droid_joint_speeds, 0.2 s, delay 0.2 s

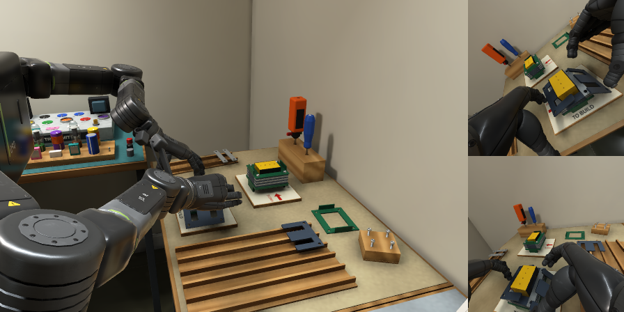R joints 83 57 -103 123 10 -28 133, 466 -67 101, 9 77 -63, 100 -5 8, 83, tips 16 -23 117, 21 71 124, 4 78 125, -13 117 115, -28 114 95. L joints 82 33 -92 125 39 -91 93, 419 64 62, 0 0 -100, -100 0 0, 96, tips 16 24 117, 20 -94 125, 4 -99 125, -13 -117 116, -27 -111 98. Torso joints 257. Base. Camera 321 -784 529, 26 87 -42, 96 -28 0

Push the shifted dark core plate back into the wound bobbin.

[0.00, 0.00, 0.00, 0.00, 0.00, 0.01, 0.00, 0.14, 0.000, 0.000, 0.000, 0.000, 0.000, 0.000, 0.000, 0.000, 0.000, 0.000, 0.000, 0.000, 0.000, 0.000, 0.000, 0.00, -0.02, 0.00, -0.01, 0.00, -0.01, 0.00, 0.00, 0.000, 0.000, 0.000, 0.011, 0.001, -0.002, 0.000, 0.000, 0.000, 0.000, 0.000, 0.000, 0.000, 0.000, 0.000, 0.000, 0.000, 0.000, 0.00]
